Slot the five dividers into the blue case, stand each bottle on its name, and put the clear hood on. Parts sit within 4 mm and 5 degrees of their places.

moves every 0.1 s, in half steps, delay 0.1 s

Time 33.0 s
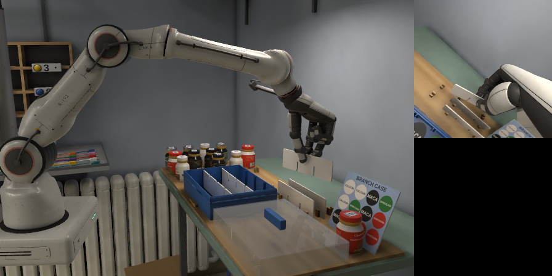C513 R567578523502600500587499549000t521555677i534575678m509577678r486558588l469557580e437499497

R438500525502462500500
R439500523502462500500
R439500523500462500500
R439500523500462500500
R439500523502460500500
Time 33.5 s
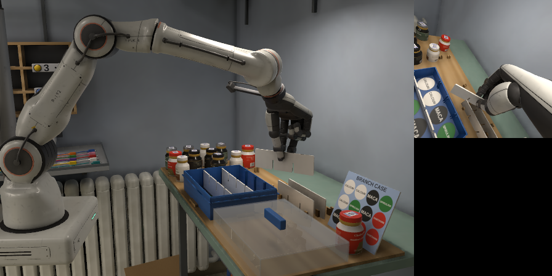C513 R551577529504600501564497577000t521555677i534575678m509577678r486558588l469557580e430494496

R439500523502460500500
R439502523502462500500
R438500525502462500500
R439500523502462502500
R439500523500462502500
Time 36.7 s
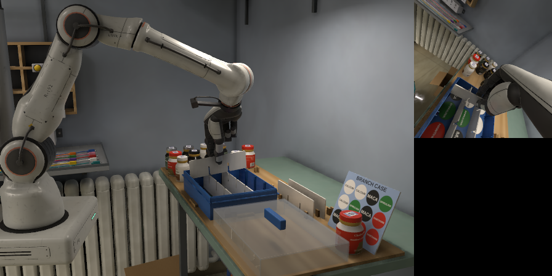C513 R505585548503600507474494596000t521555677i534575678m509577678r486558588l469557580e420488500

R504508500497500510500
R502512500
R500516500
hold
hold
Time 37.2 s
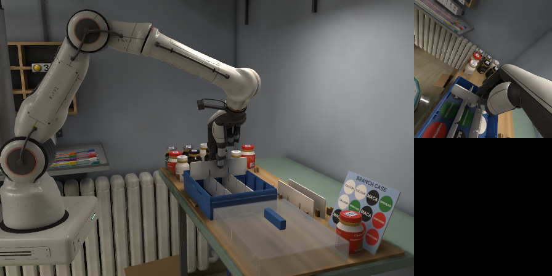C513 R506588549497600505475495597000t521555677i534575678m509577678r486558588l469557580e425491501

hold
hold
hold
R498508500
R498516500
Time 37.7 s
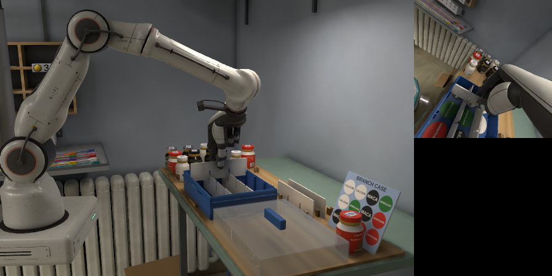C513 R506589548497600505475495597000t521555677i534575678m509577678r486558588l469557580e425491501

R498526498
R498530498
R498530498
R498524498
R498518498
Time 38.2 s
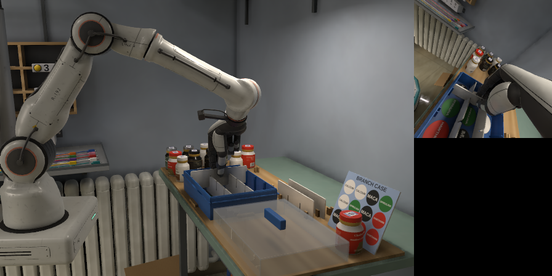C513 R506596549497600505475495597000t521555677i534575678m509577678r486558588l469557580e427492501

R496514498
R498510498
R498506498t500504499i500498499m500498499
Rt500501500i500499500m500499500
Rt500499500i500501500m500501500
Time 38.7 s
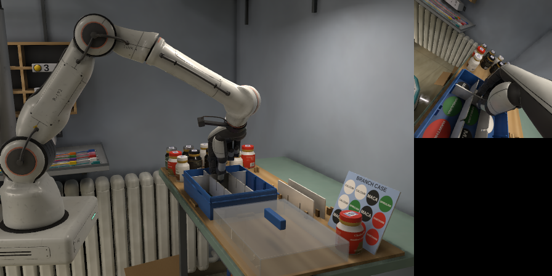C513 R506600549497600505475495597000t521555677i534575678m509577678r486558588l469557580e429493501

Rt500498500
Rt500498500i500502500m500502500
Rt500497500i500503500m500503500
Rt500495500i500507500m500506500r500500501l500500501
R498498500i499507500r500500503l500500502
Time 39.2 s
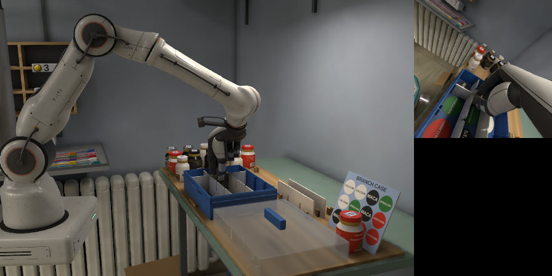C513 R506600548497600505475495597005t521552677i534577679m509579678r486558588l469557580e429493501

hold
Rt501500500r500500503l501500502
Rl501500502
Rr500499502
Rl500499501
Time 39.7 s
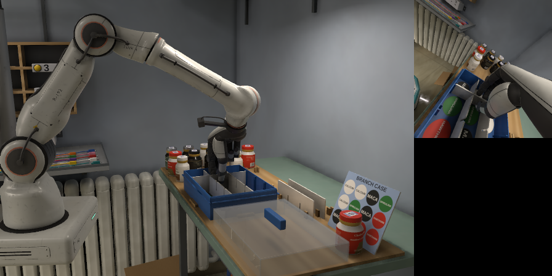C513 R506600549497600505475495597014t521549677i533584679m509584678r486558592l470556583e429493501

Rl500499501
hold
Rr499500501
hold
hold
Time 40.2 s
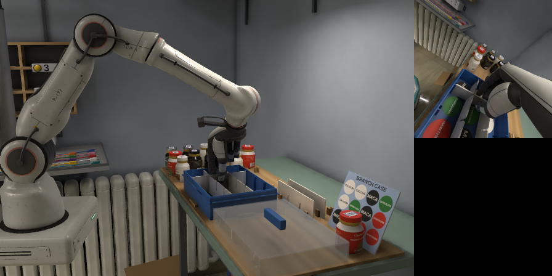C513 R506600549497600505475495597014t521549677i533584679m509584678r486557594l470555585e429493501

hold
hold
hold
hold
R498486498
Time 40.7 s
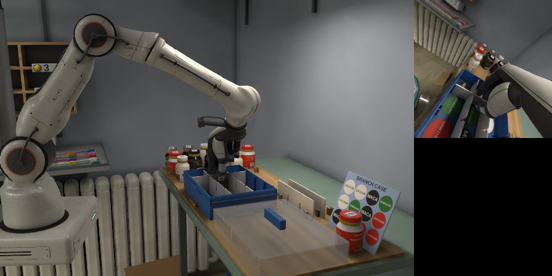C513 R506600549497600505475495597014t521549677i533584679m509584678r486557594l469555585e429493501

R498470498t500499499i500501499m500501499
R504450497500502500500
R513440492500506500500t500499500m500501500
R526452483500518500500
R537476476500530502500
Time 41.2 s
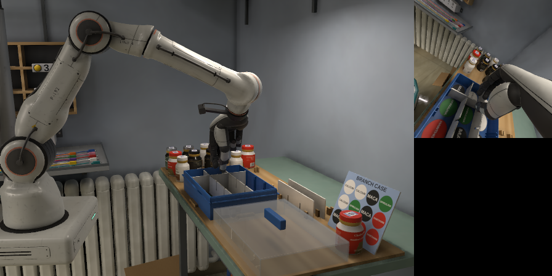C513 R508589548498600505478495597016t521548677i533585678m509585678r486557594l469555585e426491501

R546494473498536502500
R550500472498536500500
R550500470498536498500
R550498470498536498500
R550496470498536498500
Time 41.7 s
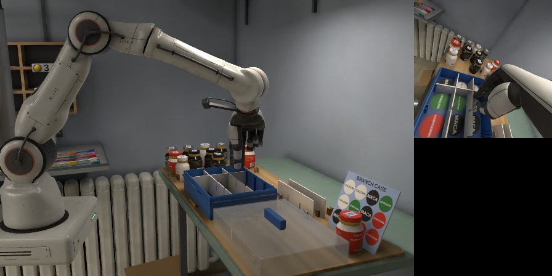C513 R522588540497600504511497599016t521548677i533585678m509585678r486557594l469555585e427492498

R552498470498536498500
R550500470498536498500
R550500470498538498500
R550498470499538496500
R550498472499536496500
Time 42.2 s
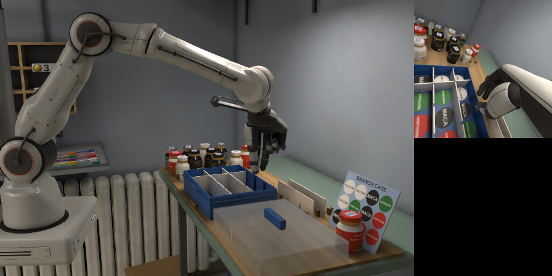C513 R536588533498600503544498590016t521548677i533585678m509585678r486557594l469555585e429493496

R550498472498536498500
R552500470498536498500
R552498470496536498500
R550498470496536498500
R552498472498536498500
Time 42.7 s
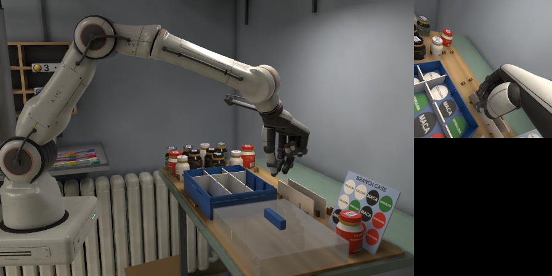C513 R550588525498600502571500570016t521548677i533585678m509585678r486557594l469555585e431494495

R552500472498536498500
R548500474496536498500
R545502475496536498500
R539506479496530498500
R531512482498524498500
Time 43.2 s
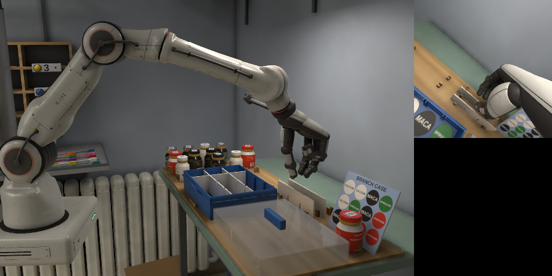C513 R564588518499600501591501542016t521548677i533585678m509585678r486557594l469555585e436498496

R520512488498518498500
R511510491498512498500
hold
hold
hold
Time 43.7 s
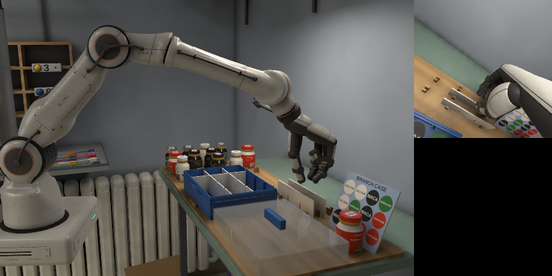C513 R568591515499600501595501531016t521548677i533585678m509585678r486557594l469555585e439500496

hold
hold
R496510500
R494520501
R494534501
R496540500498500500500
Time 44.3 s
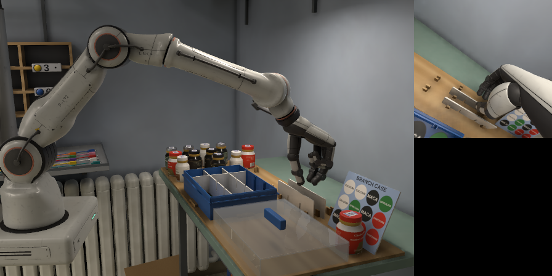C513 R567593516499600500595501532016t521548677i533585678m509585678r486557594l469555585e439500496

R496536498
R498522500
R498508498
hold
hold
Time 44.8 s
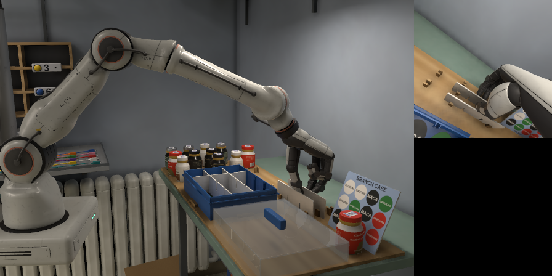C513 R567601516499600499595501532016t521548677i533585678m509585678r486557594l469555585e440502497

Rt500504500i500499501m500497500
Rt500506500i500496501m500495500
Rt500506500i500495500m500495500
Rt500506500i500493500m500495500
Rt500505500i500494500m500495500
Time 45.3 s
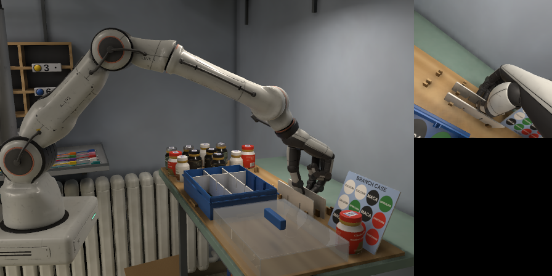C513 R567601516499600499595501532007t521553677i533582679m509581678r486557594l469555585e440502497

Rt500505500i500494500m500495500
R498496500t500502499i500498499m500499499
R498486500t500503498i500498499r500500498l501500498
R498472500r500500496l501501497
R498444500l501501497
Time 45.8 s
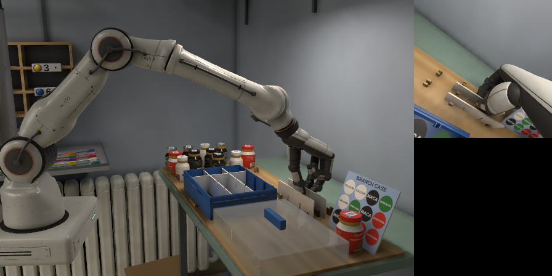C513 R567600516499600499595501532000t521556677i534577678m509578678r486557594l470555584e440501497

R496422500r500501497l500501497
R490410501500498500500
R481418504500494500500
R473442507500482498500
R467472508500470500500
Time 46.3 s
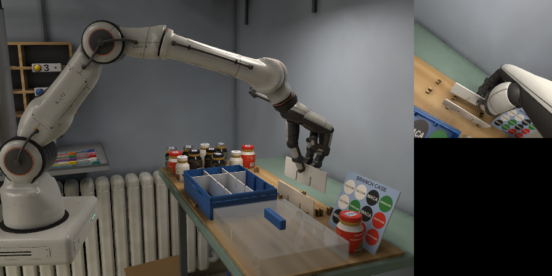C513 R565581516500600499594500533000t521556676i534577678m509578678r486558589l469557580e434497497

R463492509502464500500
R458496511502464498500
R454498512502464498500
R452500512502464500500
R454500512502464500500
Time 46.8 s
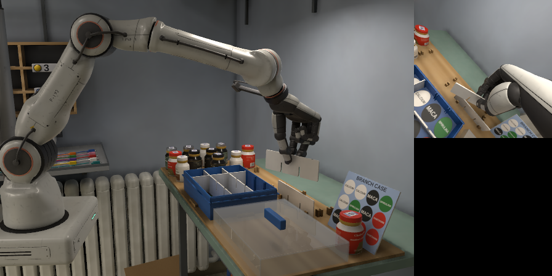C513 R555577519502600500579498561000t521556676i534577678m509578678r486558589l469557580e429493495

R454500512502464500500
R452500512500464500500
R452500510500464500500
R452500512502462500500
R454502510502464500500
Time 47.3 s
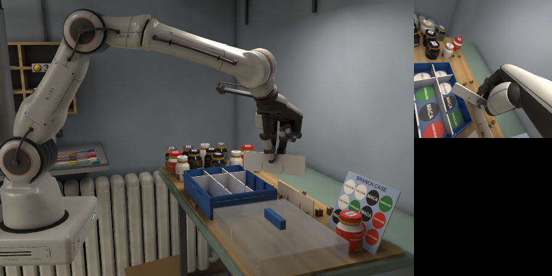C513 R543577523504600501555497584000t521556676i534577678m509578678r486558589l469557580e426491494

R454502512502464500500t501503499i499499499r500500499
R454500512502464500500
R454500512500464500500
R454500512500464500500
R452500512500464502500
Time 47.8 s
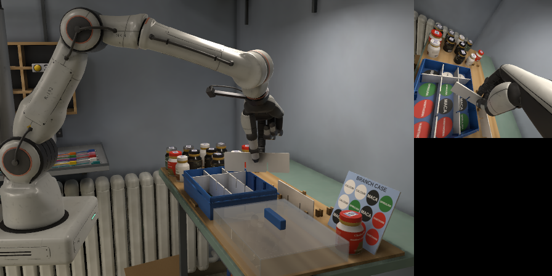C513 R531577526506600503524496597000t521556676i533577678m509578678r486558588l469557580e424490494

R452500512502464502500
R454502510502464500500
R454502510500464500500
R456500513500466502500
R460500511500468502500
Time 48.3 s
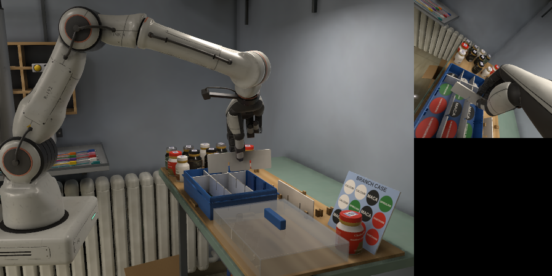C513 R519577530506600505490495599000t521556676i533577678m509578678r486558588l469557580e423490494

R469502508500472502500
R477504505500478502500
R483508504500488502500
R488510502
hold
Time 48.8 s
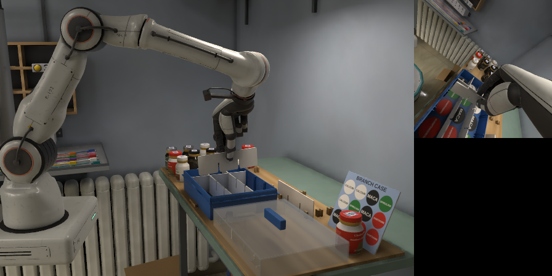C513 R512578532505600506469496595000t521556676i533577678m509578678r486558588l469557580e424490496

R496500500
hold
hold
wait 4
R496496500
hold
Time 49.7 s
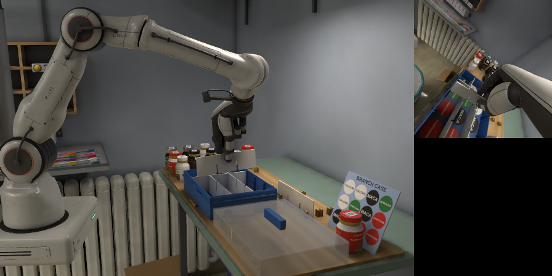C513 R511579532504600506469495595000t521556676i533577678m509578678r486558588l469557580e424490496

hold
hold
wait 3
R499508496504502497500
R499516494509504495500
R497520496
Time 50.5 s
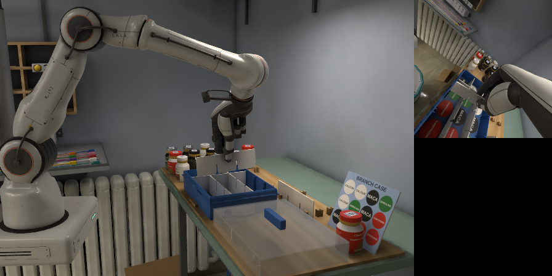C513 R511580533505600507469494595000t521556676i533577678m509578678r486558588l469557580e423490496

R496516501
R496516503m500498499
R496512501
R494508499
R492504497
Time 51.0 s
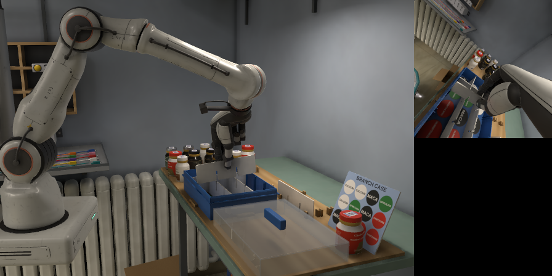C513 R511585533506599510470492595000t521556676i533577678m509578678r486558588l469557580e424490495

R496502498500500504500
R502504498499500508500
R504508500497500510500
R504508500497500508500
R502512500
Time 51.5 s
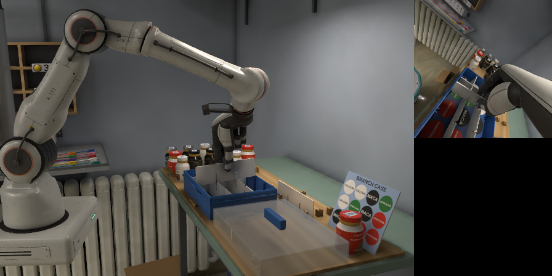C513 R511586533502600509471492595000t521556676i533577678m509578677r486558588l469557580e426491495

R500514500
R498510500
hold
hold
hold
